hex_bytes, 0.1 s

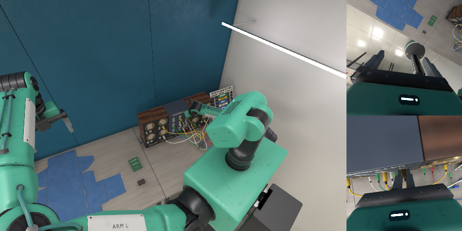R 125 1064 1067, -23 86 45, 89 0 46, 11. L -398 503 398, 0 100 0, 71 0 70, 110. Base. Camera 1283, 1 70 71, 100 -1 0

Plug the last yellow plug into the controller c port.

8047FB801800800800BCE800800800800800800000800800800
